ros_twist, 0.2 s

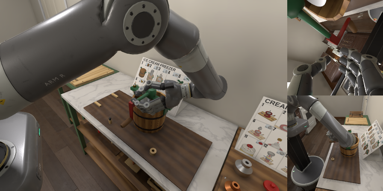R 522 94 287, -71 62 -32, -46 -76 -46, 24, tips 0 -25 175, 30 23 178, 0 23 178, -30 23 178. Base. Camera 274 -313 627, 46 69 -56, 85 -53 4

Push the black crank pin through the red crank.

twist: {linear: {x: -0.026, y: 0.062, z: 0.084}, angular: {x: -0.30, y: -1.06, z: 0.71}}
gripper: {position: 0.025}
thumb: {thumb_x: 0.000, thumb_y: 0.000, thumb_z: 0.000}
index: {index_x: 0.000, index_y: 0.000, index_z: 0.000}
middle: {middle_x: 0.000, middle_y: 0.000, middle_z: 0.000}
ring: {ring_x: 0.000, ring_y: 0.000, ring_z: 0.000}
cmd_vel: {linear: {x: 0.000, y: 0.000}, angular: {z: 0.00}}
